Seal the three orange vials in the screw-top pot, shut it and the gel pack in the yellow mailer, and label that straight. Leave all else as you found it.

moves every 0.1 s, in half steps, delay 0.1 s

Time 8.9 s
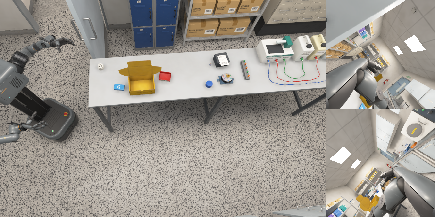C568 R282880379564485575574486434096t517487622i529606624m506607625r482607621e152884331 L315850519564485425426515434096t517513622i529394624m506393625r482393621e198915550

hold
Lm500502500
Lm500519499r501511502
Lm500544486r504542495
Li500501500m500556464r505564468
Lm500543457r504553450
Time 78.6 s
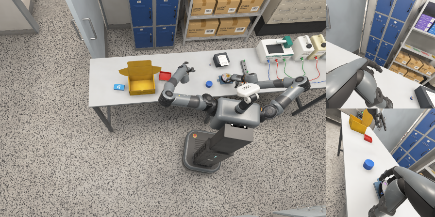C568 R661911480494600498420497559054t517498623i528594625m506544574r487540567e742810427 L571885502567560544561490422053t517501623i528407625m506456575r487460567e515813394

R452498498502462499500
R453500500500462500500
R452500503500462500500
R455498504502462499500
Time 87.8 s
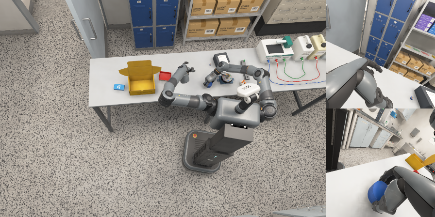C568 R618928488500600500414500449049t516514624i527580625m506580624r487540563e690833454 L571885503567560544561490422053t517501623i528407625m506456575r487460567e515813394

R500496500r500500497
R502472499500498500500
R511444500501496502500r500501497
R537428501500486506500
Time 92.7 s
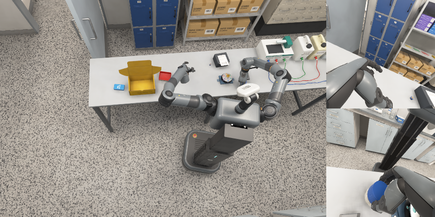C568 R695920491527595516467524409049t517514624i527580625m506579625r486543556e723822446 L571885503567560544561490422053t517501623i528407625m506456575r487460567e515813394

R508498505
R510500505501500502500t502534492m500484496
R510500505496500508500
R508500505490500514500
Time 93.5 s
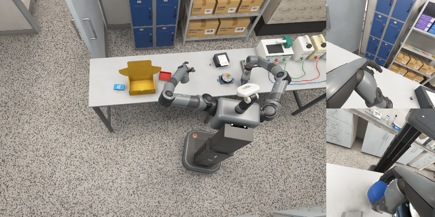C568 R699920493511599507465511407049t515514624i527579625m506580625r486543556e725828445 L571885503567560544561490422053t517501623i528407625m506456575r487460567e515813394

R506504504489500517500
R506504504489500517500
R503508501493500511500t505534492
R502512499
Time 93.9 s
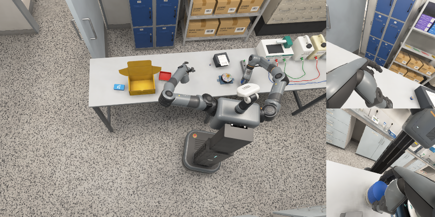C568 R699921494500600500464500407049t515514624i527579625m506579625r486543556e725834446 L571885503567560544561490422053t517501623i528407625m506456575r487460567e515813394

hold
hold
hold
hold
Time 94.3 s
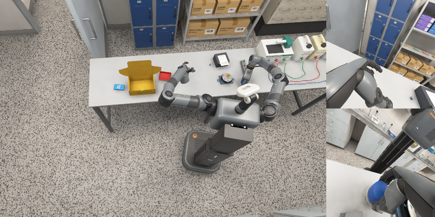C568 R699921494500600500464500407049t516514624i526579625m506579625r486543556e725834446 L570885502567560544561490422053t517501623i528407625m506456575r487460567e515813394

hold
R499510498t506541488i498477495m500480494
R499510498500504500500t506543487i498476495m500479494
R499510498499530498500t506543486
R499510498499556498500
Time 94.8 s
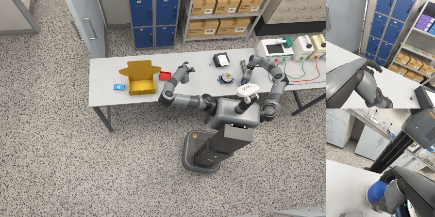C568 R699921494500600500461500408049t516514624i526579625m506579625r486543556e725834446 L570885502567560544561490422053t517501623i528407625m506456575r487460567e515813394

R502510499500570500500
R502510499500574500500
R501510497500572500500e547488466
R501512497499572498500
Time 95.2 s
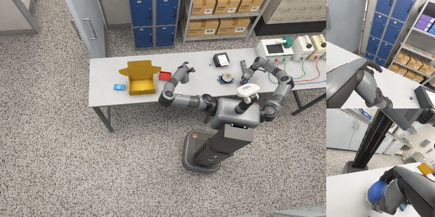C568 R699921494500600500417500444049t516514623i526579625m506579625r486543556e737833438 L571885502567560544561490422053t517501623i528407625m506456575r487460567e515813394

R499512498499574498500
R499510498500574500500
R499512498500572500500
R499512498500574500500
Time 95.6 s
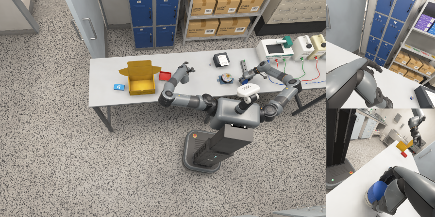C568 R699921494500600500400500494049t516514623i526579625m506579625r486543556e746829429 L571885502567560544561490422053t517501623i528407625m506456575r487460567e515812394

R499512498499574498500
R499512498499574498500
R499512498499572498500
R499512498500572500500
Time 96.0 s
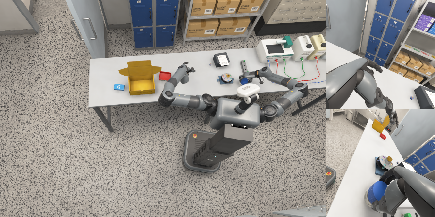C568 R699921494500600500411500546049t516514623i526579625m506579624r486543556e752825420 L570885502567560544561490422053t517501623i528407625m506456575r487460567e515812394

R500512500500574500500
R497512499499574498500
R497512499497572499500
R498510501498572501500e462446529
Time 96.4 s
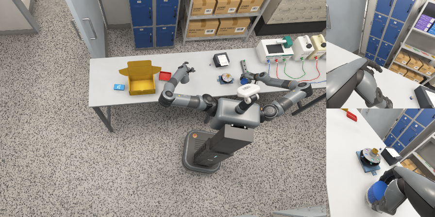C568 R699922494500600500447500585049t516514623i526579625m506579624r486543556e750815420 L571885502567560544561490422053t517501623i528407625m506456575r487460567e515812394

R499510503500574500500e465462528
R503510501499574498500e473482525
R503510497497574497500e486504520
R503510497499574496500e496524518
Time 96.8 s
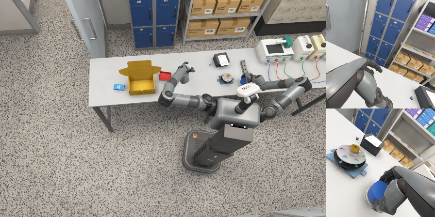C568 R699922494499600500498499600049t516514623i526579625m506579625r486543556e745810424 L570885502567560544561490422053t517501623i528407625m506456575r487460567e515813394

R503510497499572498500e499540520
R503510497497574499500t507543486e502548518
R503510497497574499500e493546526
R503510497497568499500e478530534
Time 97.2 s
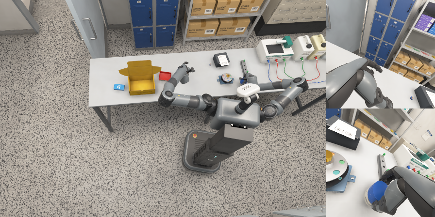C568 R699922494500600500550500587049t517514624i526579625m506579625r486543556e744819428 L570885502567560544561490422053t517501623i528407625m506456575r487460567e515813394

R503510497497544499500
hold
hold
hold
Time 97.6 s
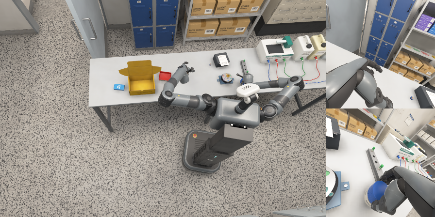C568 R699922494500600500565500576049t517514624i526579625m506579625r486543556e742820431 L570885502567560544561490422053t517501623i528407625m506456575r487460567e515813394

R503506497
R503502497t504534492i499482497m500485496
Rt501512499i500494499m500495499
R501502497t500499500i500501500m500501500
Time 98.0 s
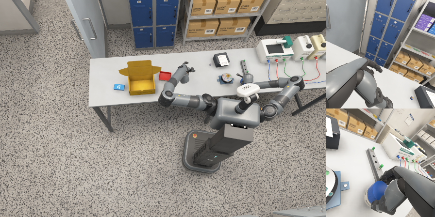C568 R699922494500600500565500576050t518513624i527579625m506579625r486543556e742820431 L570885503567560544561489422053t517501623i528407625m506456575r487460567e515813394

Rt500499500i500501500
Rt500499500i500502500m500502500
Rt500499500i500502500m500502500
Rt500495499i500505500m500506500r500499502
Rt500490499i501509500m500509500r500499505
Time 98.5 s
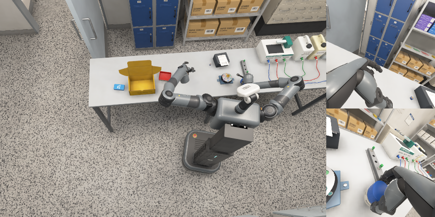C568 R699922494500600499565500576055t518510624i527582625m506582625r486543556e742820431 L571885503567560544561490422053t517501623i528407625m506456575r487460567e515813394

Rt499493500i501507500m500507500r500499506
Rt499498500i500502500m500502500r500499505
R500498500500494500500t500499501i500501500m500502500r500499505
R500500500501458502500t500495500i500505500m500506500r500499504e529504470
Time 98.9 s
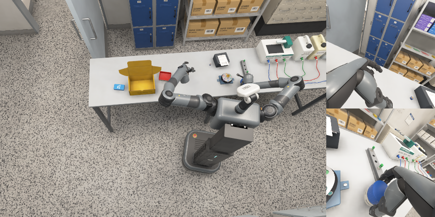C568 R699922494500600499565501576070t517503623i527590625m506589625r487542562e742820431 L571885503567560544561490422053t517501623i528407625m506456575r487460567e515813394

R500500500501418502500t500495500r500499504e556512439
R503500497501400502500e560518427
R503500497503396501500
R502500499503394501500e521484460
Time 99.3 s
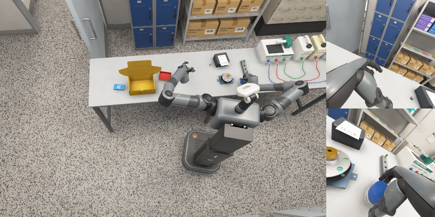C568 R699922494500600499512501599079t517499623i528594625m506595625r487540567e753822418 L571885502567560544561490422053t517501623i528407625m506456575r487460567e515812394

R500500500501394502500
R498498501501394502500
R500498500501396502500
R501496502501396502500e457480552
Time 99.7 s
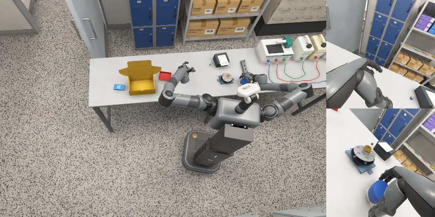C568 R699922494500600500439500579079t517499623i528594625m506595625r487540567e749814421 L571885503567560544561490422053t517501623i528407625m506456575r487460567e515813394

R501498502499396503500e472518545
R503502497497394499500e483550540
R505502496497396499500e485568540
R506502498498396501500e472566546
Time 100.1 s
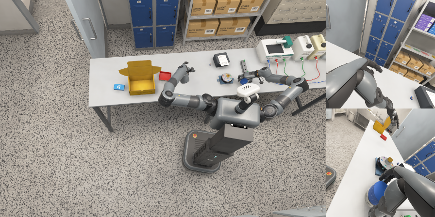C568 R699922494500600501401500513079t517499623i528594625m506595625r487540567e744822429 L571885503567560544561490422053t517501623i528407625m506456575r487460567e515813394

R504502499498396501500
R500500500498396501500
R498498501498396501500t500504500i500498500m500497500
R497498503500396500500t500506501m500498500e434532548
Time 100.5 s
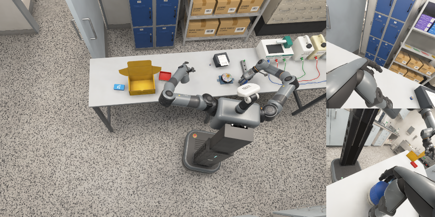C568 R700922493500600501414500448079t517499623i528594625m506595625r487540567e737829438 L571885503567560544561490422053t517501623i528407625m506456575r487460567e515813394

R499498503500404500500t501519501i499491501m500491500r500500498
R500500500497438499500t500503500i500499500m500499500r500500499
R500498500499476498500t500513499i500493500m500493499r500500498
Rt500491499i500502499m500502500r500500501
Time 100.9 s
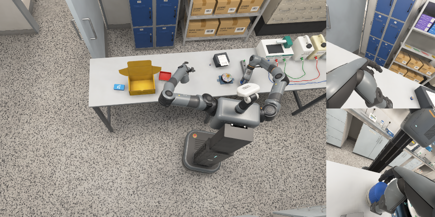C568 R699922494500600500464500407063t517510624i527589625m506590625r487540566e725834446 L570885503567560544561490422053t517501623i528407625m506456575r487460567e515812394

hold
Rt500490500
hold
hold
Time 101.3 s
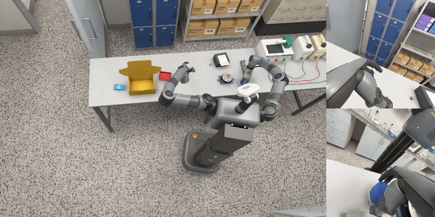C568 R700922494500600500464500407071t517503624i528590624m506591625r487540566e725834446 L571885502567560544561490422053t517501623i528407625m506456575r487460567e515812394

hold
hold
hold
hold
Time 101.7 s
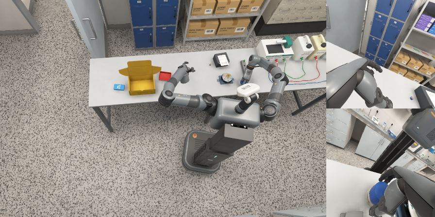C568 R699922494500600500464500407072t517502624i528590624m506591625r487540566e725834446 L571885503567560544561490422053t517501623i528407625m506456575r487460567e515812394

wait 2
R493498498t500501500i500497500m500498500
R489498498t500507500i499493500m500493500
R491498499t500511500i499487500m500488500
Rt500511500i499487500m500488500
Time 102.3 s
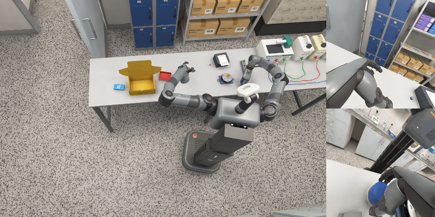C568 R698922494500600500464500407068t517503624i527588624m506589625r487540566e725833446 L571885503567560544561490422053t517501623i528407625m506456575r487460567e515812394

Rt500510500i499488500m500488500
Rt500505500i500498500m500498499
Rt502522497i499491499m500492498r500500498
Rt503539491i499484497m500486495r500500497
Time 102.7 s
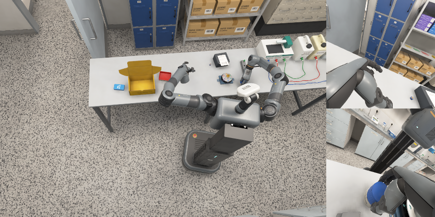C568 R698921494500600500464500407051t517511624i526579625m506579625r487540566e724833446 L571885502567560544561490422053t517501623i528407625m506456575r487460567e515812394

Rt504543488i498480496m500482494
Rt504543486i498476494m500478493r500500497
Rt505543487i498475494r500500497
Rm500477493
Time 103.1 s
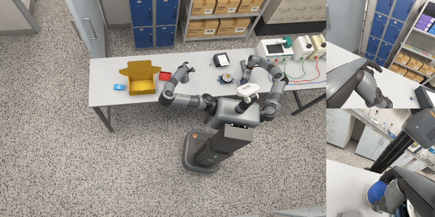C568 R698922494500600500464500407049t516513624i526578625m506579624r487540562e724833446 L571885503567560544561490422053t517501623i528407625m506456575r487460567e515812394

Rr500500497
hold
R500500500
R500504500m500478493r500501498
R500508500500504500500
R500510500500530500500
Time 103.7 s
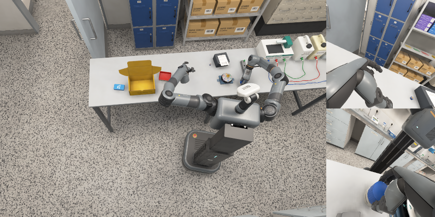C568 R698922494500600500464500407049t516513624i526578625m506578624r487541559e724833446 L571885502567560544561490422053t517501623i528407625m506456575r487460567e515812394

R501510502500556500500t506543486r500501498
R503510501500570500500
R503510501500574500500
R503510501500574500500
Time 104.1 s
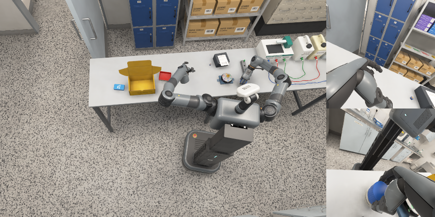C568 R697922494500600500430500429048t516513623i526578625m506578624r487542557e733833441 L570885502567560544561490422053t517501623i528407625m506456575r487460567e515812394

R503510501500574500500
R503510503500572500500e545484460
R503510503500572500500
R503510503499574498500
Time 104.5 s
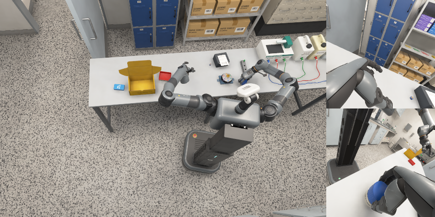C568 R698922494500600500403500474048t516513623i526578625m506578624r487542556e743830432 L570885502567560544561490422053t517501623i528407625m506456575r487460567e515813394

R504510500499574498500
R504510500500572500500
R504510500500572500500
R504510500499574498500
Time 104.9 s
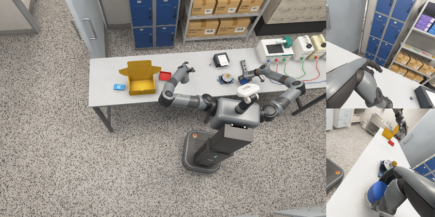C568 R698922494500600500402500521049t516513623i526578625m506578624r487542556e749827425 L570885502567560544561490422053t517501623i528407625m506456575r487460567e515813394

R504510500499574498500
R506510500499572498500
R506510500499574498500
R504510500499574498500
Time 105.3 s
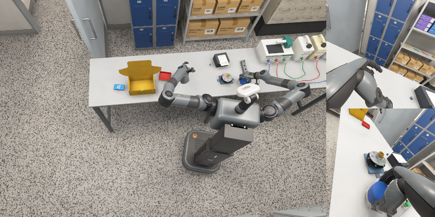C568 R698922494500600500426500568049t516513623i526578625m506578624r487542556e752821420 L570885502567560544561490422053t517501623i528407625m506456575r487460567e515813394

R504510500500572500500
R504508500500572500500e467462525
R504508500497574499500e474478522
R506510498497574497500e484500521
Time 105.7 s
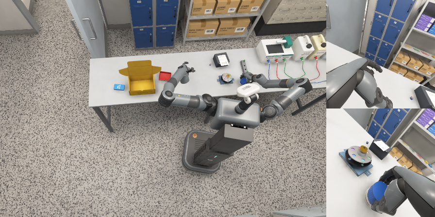C568 R698922495499600501471499596049t516513623i526578624m506578624r487542556e746811423 L570885502567560544561490422053t517501623i528407625m506456575r487460567e515813394

R504510494499574496500e497522516
R504510494499574498500t507544487m500479494r500501500e502538516
R504510494497572499500e502548518
R504510494497572499500e498552522
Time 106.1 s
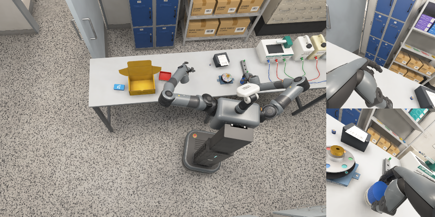C568 R699922495499600501531499595049t517513623i526578624m506578624r486543556e745816427 L570885502567560544561490422053t517501623i528407625m506456575r487460567e515812394

R502510495497568499500e485540529
R502510495497544499500
hold
hold
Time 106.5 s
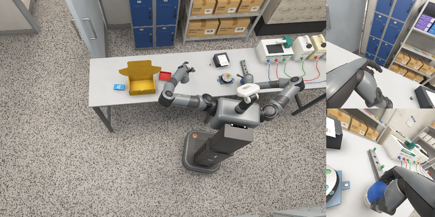C568 R699922494500600501565500576048t518513624i526578624m506577624r486543556e742821431 L570885502567560544561489422053t517501623i528407625m506456575r487460567e515813394

hold
Rt504544487 L503500501499498498500
L504500500498496494500
L513502500495494487500
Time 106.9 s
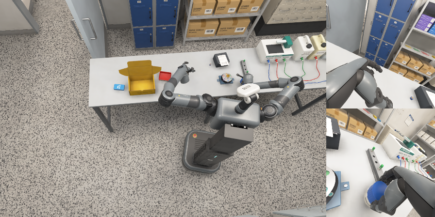C568 R699922494500600501565499576048t518513624i526578624m506577624r486543556e742821431 L571885502567559545562489422053t517501623i528407625m506456575r487460567e515813394

L521504499490490478500
L527506498484486468500e501494519
L533506498480480456500e502494523
L541508496474476448500e501498525
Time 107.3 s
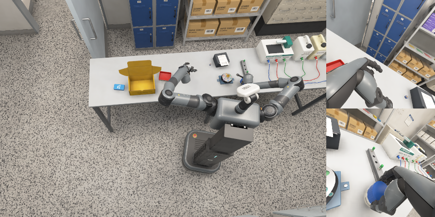C568 R699922494500600501565499576048t518513624i526578624m506577624r486543556e742821431 L575886502574550546564469430053t517501623i528407625m506456575r487460567e515812397

Rt503544487 L547508495470470441500e500502528
L549510495463464435500e502502535
L555514493457458429500
L559516491450452423500
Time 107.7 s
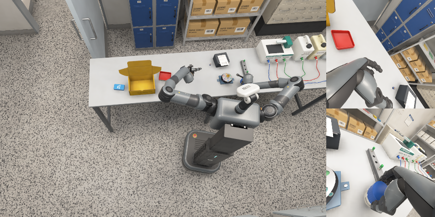C568 R699922494500600501565499576048t518513624i526578624m506577624r486543556e742821431 L586887500579527555554426459053t517501623i528407625m506456575r487460567e515813404

L562516490444448418500
L563518485437442415500
L563520481427436412500
L564522478421432412500e499530539
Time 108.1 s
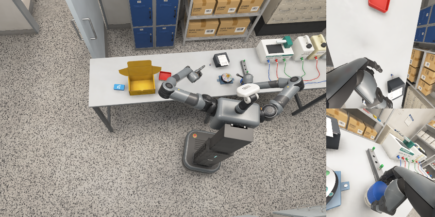C568 R699922494500600501565499576048t517513624i526578624m506577624r486543556e742821431 L597889498566513574512401506053t517501623i528407625m506456575r487460567e515816411

L568520475414430412500e498540535
L569518468406428413500e498546530
L569508468400426413500e499548526
L569502468394426415500e497550520
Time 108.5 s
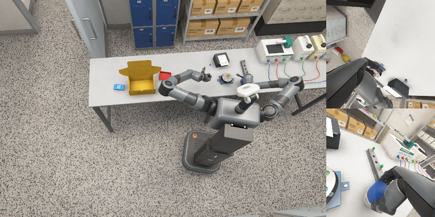C568 R699922494500600501565499576048t517513624i526578624m506578624r486543556e742821431 L611894492532541585431449551053t517501623i528407625m506456575r487460567e515826419

L566494471389428419500e495554515
L562482477388432422500e497560510
L554474484389436424500e496560501
L544468492388440426500e498558494
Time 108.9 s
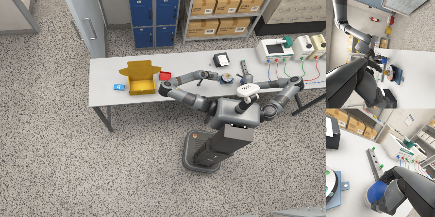C568 R699922494500600501565499576048t517513624i526578624m506578624r486543556e742821431 L625893484533583545406532511053t517501623i528407625m506456575r487460567e515838422

L534462500389444430500e499558492
L524458513394448433500
L512462521399452435500
L500466528405458439500
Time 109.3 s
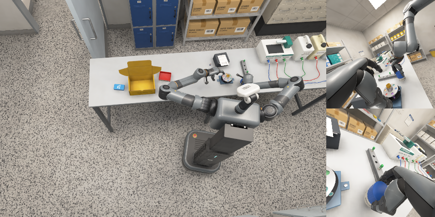C568 R699922494500600501565499576048t517513623i526578624m506578624r486543556e742821431 L631883483567574495439551440053t517501623i528407625m506456575r487460567e514848419

L490470531413464443500
L484474532423470447500
L481482530432474455500e503540480
L481488528443478461500e504536482
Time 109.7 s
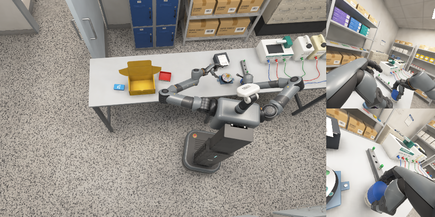C568 R699922494500600501565499576048t517513623i526578624m506578624r486543556e742821431 L629875489593531479473517405053t517501623i528407625m506456575r487460567e514856415

L482492526453482466500
L484494521465486475500
L488496515477490483500
L495498508486494490500
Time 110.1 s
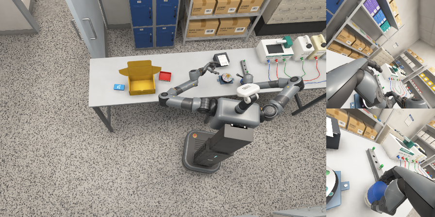C568 R699922494500600501565499576048t517513623i526578624m506578624r486543556e742821431 L625872494599505484484492402053t517501623i528407625m506456575r487460567e515859412

hold
hold
hold
hold
hold
